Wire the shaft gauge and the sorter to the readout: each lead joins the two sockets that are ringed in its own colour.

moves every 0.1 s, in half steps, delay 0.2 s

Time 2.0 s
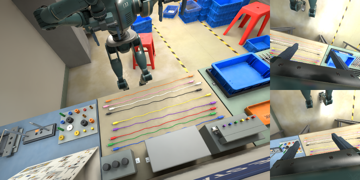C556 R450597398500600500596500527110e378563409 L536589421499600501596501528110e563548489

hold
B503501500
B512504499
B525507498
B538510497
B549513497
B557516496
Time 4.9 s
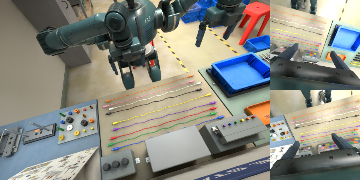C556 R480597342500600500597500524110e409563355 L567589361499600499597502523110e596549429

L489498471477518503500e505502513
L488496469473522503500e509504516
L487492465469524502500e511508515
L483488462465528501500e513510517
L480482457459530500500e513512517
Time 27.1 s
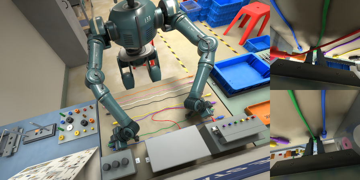C556 R437682281432572484522500403012e434610344 L589683327568572514480500598013e577612381

hold
R497490514502496500500 L496490511500504502500
R493474533502490500500 L491474527500508502500
R486456558500488500500 L486456548500512500500
R484450580500488498500 L481448565500512498500
R482450600500488498500 L477450581500512498500
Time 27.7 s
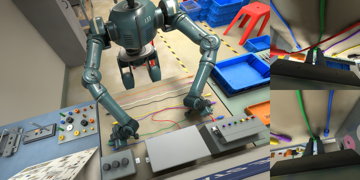C556 R437678285433571481527500404012e424602343 L587680330568573511484500599012e583607385

R483452613502488500500e425440517 L475454593500512500500
R488458622502488500500e465466511 L472458600500512500500e545458540
R495462626502488502500 L470464600502512500500
R510466622502482500500 L469468594502518498500e529468530
R530466614500474500500 L467466583502526498500e525476528
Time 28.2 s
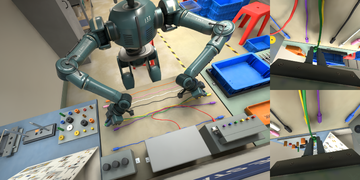C556 R434667309436572474537500407012e408590346 L581669350569572503495501600012e595599393

R563466594500462500500 L468464559502536498500e518480522
R594468568502454500500 L470464529502544500500
R617474536502448500500 L475466495500550500500
R631478508500446500500 L480470467500552500500
R634486482500446500500 L484476446500550498500
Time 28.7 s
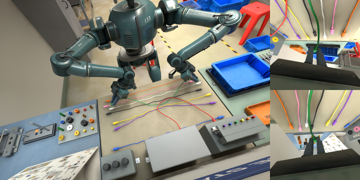C556 R445659336446572457562499421012e410584347 L573660368567572485522500598012e601593400

R634492464500450500500 L490482431500548500500
R630498451500452500500 L494488421500546500500
R628504444500454498500 L497494416500544500500
R623510435500456498500 L498498408500542500500
R621516429498458498500 L501502404500540500500
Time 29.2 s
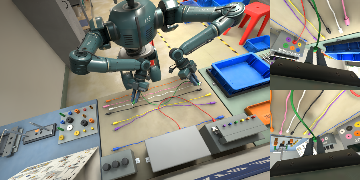C556 R479655331469571437590501457012e433582345 L569654354554572457562500578012e603587404

R615522423498458498500 L501506402500540500500
R610528422500456498500 L504512401500542500500e497500495
R600540418500456500500 L506518401500542500500
R586548419498456498500 L507524405500540500500
R564552427498462498500 L510532420500534502500
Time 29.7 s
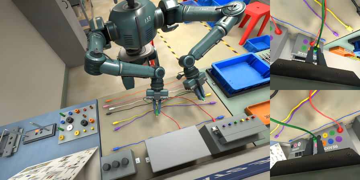C556 R510659313495572431600500493012e446586345 L569655329535572441586499551012e603586405

R539548439498472498500 L509530435500526502500
R522536451500484500500 L508524453500516500500
R509522465500492500500 L507516467500508500500
R502510480 L503508484
hold
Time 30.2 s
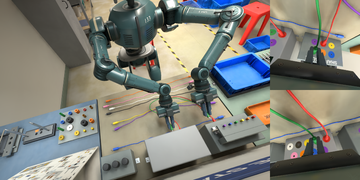C556 R525671296515571432598500521012e451597346 L572661310518572433597500526012e601590401

L500500500
hold
hold
R501500496 L501500496
R502500492 L502502492
R502500490 L502502490
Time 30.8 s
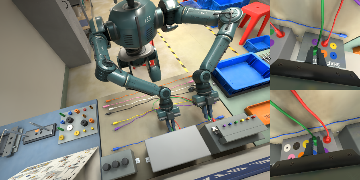C556 R525672293516571432597500523012e452598346 L572662308517572433597500525012e601590400

R502500490 L504500489
R502500488 L502498488
R502500488 L502500488
R503500486 L504500489
R504498482498500500500 L505500487498500500500
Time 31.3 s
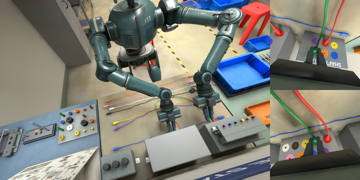C556 R526672291516572432597500523012e452599346 L573662305517572433597500525012e599591399

R504498480496500499500 L505500485
R504498480 L506498483
R505498476 L506498481
R505498475 L506498479496500499500
R506498471495500497500 L507498475494500499500
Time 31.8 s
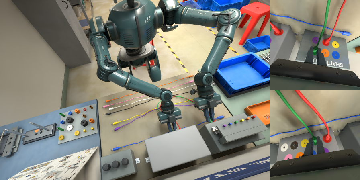C556 R526672290516572432597500523012e453600347 L573662304517572433597500525012e598591398

R507498467 L507498475
R507496467492500498500 L508496473494500499500
R507496465 L508496469492500498500
R508496459 L510496463
R501508494502500500500 L501508494502500500500
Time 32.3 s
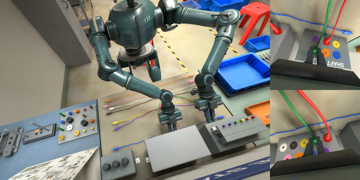C556 R526672289515572432597500522012e454601347 L573662302517572433597500525012e598591397

hold
hold
hold
R502508492500500500500
hold
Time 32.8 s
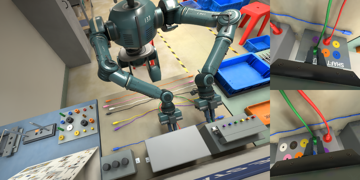C556 R526672289515572433597501522012e454600347 L573662302517573434597500525012e598591397

R502508492500500500510 L502508492500500500510
R501508494500500500507 L502508492500500500507
R501508496 L501508496
R499500504 L499500504
R498498508 L499498506
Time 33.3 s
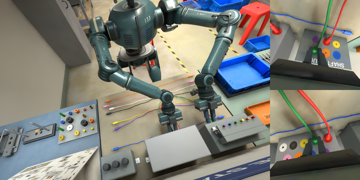C556 R527673288515572432598501522019e454601347 L574664301517573434597500525019e598592397

R498496508 L498496508
R498492510 L498492512
R491476523500502500500 L495478524500498500500
R486464538500506500500 L492466539500494500500
R465450552500518500500 L494456558500482500500
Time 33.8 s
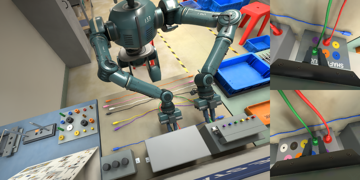C556 R526672290515572432598501522019e453598346 L573662304517573433597500525019e599590399

R441442559502534500500 L499452573500470500500
R416442550502548500500 L508458573500458500500
R397450534500556500500 L518470563500452500500
R389462516500558500500 L527486548500448500500
R386474508500558502500 L531498539498448500500e490494488
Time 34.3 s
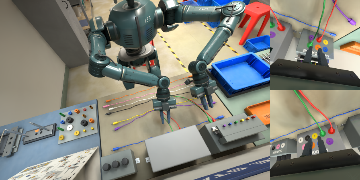C556 R512658303497572431600500496019e445587345 L573651320533573439588500547019e603585404

R385486501502560502500 L534506535498448500500e487498483
R386494499502560502500 L534512531500450500500e486504481
R387504495500560500500 L535520529500450500500
R389512496500560500500 L534526525500450500500
R391520494500560502500 L534530523500448500500
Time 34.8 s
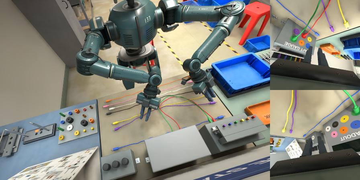C556 R483653305463572442585500447019e433584344 L581652330556572460558501581019e600586400

R395526493500558502500 L532536523500448500500
R398536492500558502500 L532544523500450500500
R402542492500556500500 L533550521500452500500
R416548493500548500500 L527554516500458500500
R436550495500538500500 L520554512500466500500
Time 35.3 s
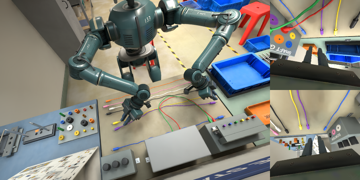C556 R458659304440572465550500414019e425589344 L589660335568572486520501598019e596591395

R460546498500526500500 L514548509500476500500
R480536498500516500500 L507538506500488500500
R492522498 L504524501500496500500
hold
hold
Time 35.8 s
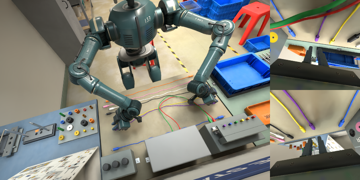C556 R443671303433572485521500402019e421597343 L594673339569572505492500600019e593600392

L498500502500500500500
hold
L500500500
R504502501500492500500
R510506502500482500500 L502502500500498500500
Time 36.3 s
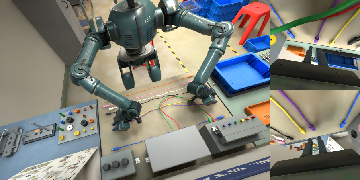C556 R443672302432572486521500402019e422598343 L594674339569572506492500600019e593600391

R511512504500476502500 L502510500500496500500
R511518504500476502500 L500518500500496500500
R509526504502482500500 L500526500500496500500
R506530501 L500530500
R502532500500496500500 L500532500
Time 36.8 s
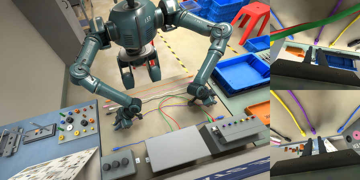C556 R445676303435572474538500407019e421599343 L595677339569572508489500599019e591603390

R500528500 L500526498
R500520500 L500520500
R500514500 L500514500
hold
hold
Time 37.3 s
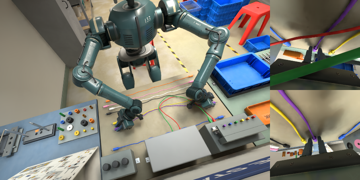C556 R445682303436571473539500408019e423602343 L595683339569572508488500599019e590606389

R500502500500500500481 L500502500500500500481
hold
hold
L500504498
hold
hold
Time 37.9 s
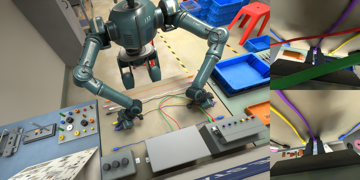C556 R445682303436571472539500408012e423602343 L595683339569572508488500599012e590606389

R498490510502498498500 L496488509500506500500
R496476520502494498500e482474500 L491470523500510500500
R493458535500490500500 L487450546500512500500
R492450551500490500500 L481442565500512500500
R490448567500488500500 L475444585500514500500
R492450578500488500500 L468446598502516500500
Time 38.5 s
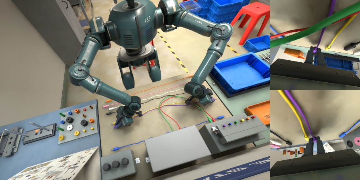C556 R445676308438572469544500410012e417596344 L592676345570572503496500600012e597600395

R498454591500486502500 L461450602502522498500e536464546
R509456598500484502500 L455452593500528498500
R528460591502478502500 L453452560500540498500
R550466575502472500500 L455454520502550500500
R569470551500466500500 L464456478502556500500
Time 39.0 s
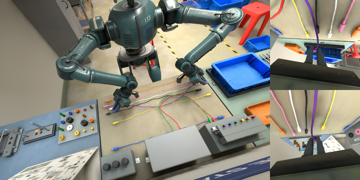C556 R444665328442572462555500416012e411589346 L584664367569572490513501599012e604593405

R580474530500464500500e574466497 L473462452500558500500
R590476510500462500500e581454502 L484468425498558500500
R596478497500460500500e578464508 L492472407498558502500
R606482481500460500500 L500474390497558504500
R615486466500458500500 L505478383497556504500
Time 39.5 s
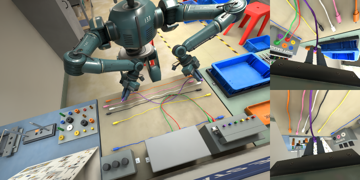C556 R462657340455571446577500436012e426581345 L575653361556572459558501581012e607585411

R620488453500458500500 L509486384495552503500e505494515
R620490443500458498500 L512494390495546505500
R617494436500460498500e535516501 L511506406496538507500
R614500429498460498500e533520500 L510514422496532507500
R609506424498462498500 L506526440496524509500
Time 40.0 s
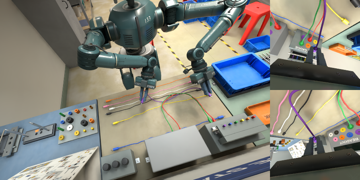C556 R492653331477571434595501468012e442578347 L576649332529571436589505545012e610583417

R604508419498462498500 L505538454498516512500
R599516416500460498500 L501554464496512518500
R589524414500458498500 L495568464493508525500
R567530422498464500500 L485574464490504537500
R542530433498472500500 L477572465489502547500
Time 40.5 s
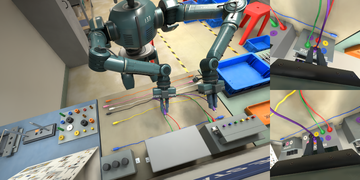C556 R520654311501572430600500502012e451584347 L578656317508571430595515526012e609588414

R520522453500484498500 L477554471489500545500
R508514469500494498500 L480538480490500537500
R504508482 L484522487492500527500
R502506490 L489514494494500519500
R499502496500500500500 L495506497
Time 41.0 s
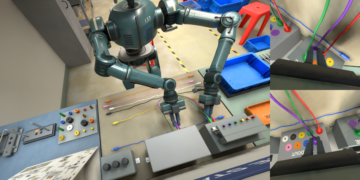C556 R530660296516571432597500522012e454591347 L573672309484562424585549522012e608602411

hold
R498500500 L500500500
hold
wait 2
R500500498 L500500498
R501500496 L503498495502500502500
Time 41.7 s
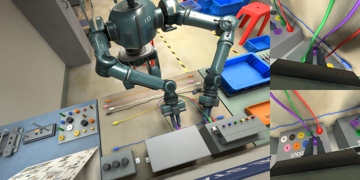C556 R530661295516571432597500523012e454592347 L572674308478559422580556520012e608606412

R502498492 L504498491
R502498490500498500500 L502498488
R504500489 L502500488
R502500488 L502500488
R503500486 L502500488
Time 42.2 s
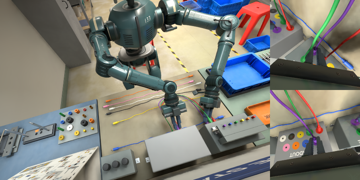C556 R531661293516571432597500523012e455593347 L573673306478559423580557521012e607604409

R503498484 L505500485498498500500
R504498482496500499500 L506500483
R504498482 L506498483
R504498478 L506498479498498498500
R505498476 L507498475
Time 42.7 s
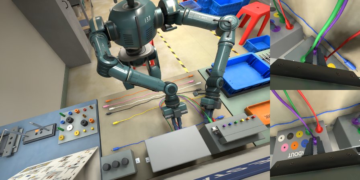C556 R531661292516572432597500523012e456594347 L573673304478559423580557521012e606603407

R508498473495500497500 L508498473496498499500
R507496475 L508498473
R506496471 L508498471
R509496465493500496500 L511496467494496499500
R510494461 L511496464
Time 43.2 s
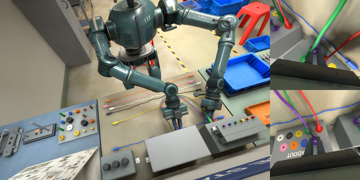C556 R531661291516572432597500523012e456594348 L573673303478559423580556521012e605602406

R501508494502500500500 L501508494502500500500
hold
R502508492
hold
hold
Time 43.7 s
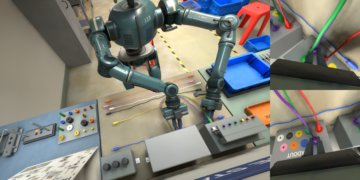C556 R531661291516572432597500523012e456594347 L573673303478560423580556521012e605602406

hold
R501508494500500500510 L501508494500500500510
R501508496500500500507 L501508496500500500505
R500506500 L500506500
R498498508 L497498505
R498492512 L502496513
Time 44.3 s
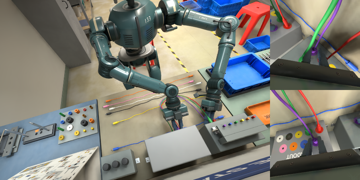C556 R532662290515572432597500523019e456595347 L573674303478560423580556521017e605603406

R497488516 L503492517
R491476527500502500500 L508480532503496495500
R480464541500506500500 L512468549504492489500
R455454552500518500500 L515452566506484479500
R429454557502528500500 L517442575510474469500
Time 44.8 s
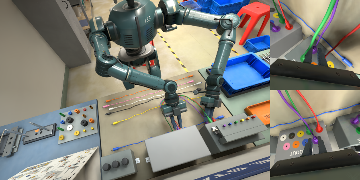C556 R530658295515572432598500522019e454592347 L574672308481561423581554523017e608603410

R399466543502534500500 L517440567513468468500
R381478523500538502511 L518446553514466470540e501464504
R371494500500540502500 L521458537513466474540
R372504486502540502500 L524470523513466476540
R373512470502538500500 L529484510514466480500
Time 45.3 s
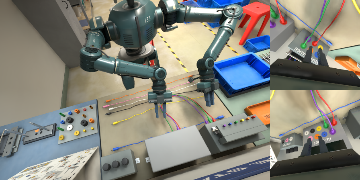C556 R504649305495572430600500492030e439580346 L579657325519569430582528550028e612596419

R379516461500538500500 L531494498513466484500
R384524450500538502500 L535506491511466488500
R391530445500538502500 L538516485510466490500
R396532438500538500500 L538526481510466492500
R401536437500536500500 L539532477510466492500
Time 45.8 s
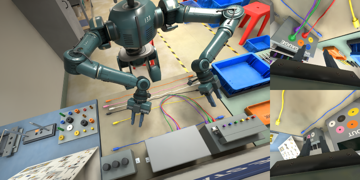C556 R476653296474572436593500462030e425581345 L587656325545572447568512573059e608594411

R407544436500534500500 L539540477509468494500
R415548438500532500500 L537546477507470495500
R433548448500526500500 L531550480505476497500
R451546461500520502500 L522548484505482497500
R474542478500512502500 L512540490502490498500
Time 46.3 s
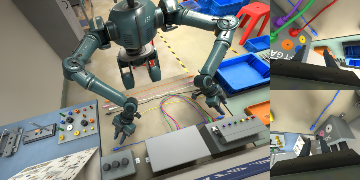C556 R451664280455572447576500436030e419589344 L597666319561572468544502590059e599598398

R488532489500506500500 L505532495500494500500
R496516497 L502518498500498500500
hold
hold
hold
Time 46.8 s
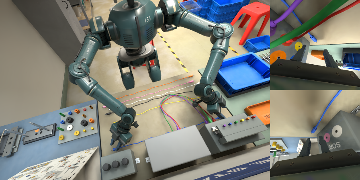C556 R446672276451572451571500430030e421597343 L600674317564572474538500593059e594604393

R501504496498498500500 L502502500
R500508492498496500500 L504506499
R500516492500494500500 L504514499500502500500
R500520492500494500500 L502522498
R501526494 L502528500
R501530496e500528502 L500530500
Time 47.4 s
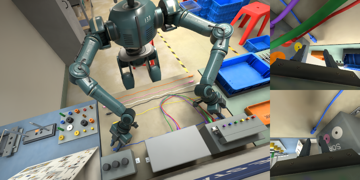C556 R446673275452572449573500432030e421598343 L600675317564572473538500592059e594604393

R502530498 L500530500e493512494
R500524500 L500526500
R502516500 L500516500
R500512500 L500512500
R500506500
